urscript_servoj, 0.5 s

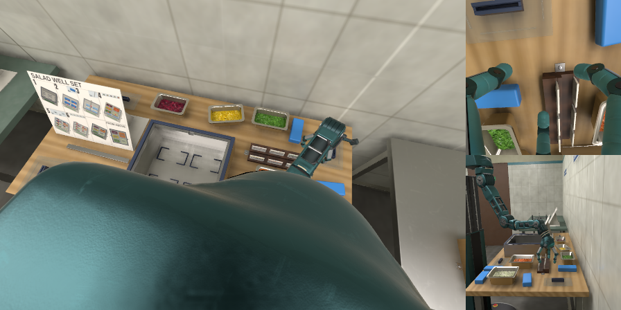R joints 10 25 71 -7 -57 -169, 580 -101 112, 0 1 -100, -94 34 0, 90, tips 0 -54 153, 46 26 153, -46 26 153. Torso joints 808. Base. Camera 82 29 879, 35 20 -91, 49 -87 0
servoj([0.1789, 0.4395, 1.2449, -0.1222, -1.0004, -2.9427])
rq_move(100)
set_thumb([0.000, -0.054, 0.153])
set_index([0.046, 0.026, 0.153])
set_middle([-0.046, 0.026, 0.153])
set_torso([0.808])
set_base([0.000, 0.000, 0.0000])

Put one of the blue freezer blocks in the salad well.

servoj([0.4007, 0.3418, 1.3473, -0.1310, -1.0052, -2.9401])
rq_move(99)
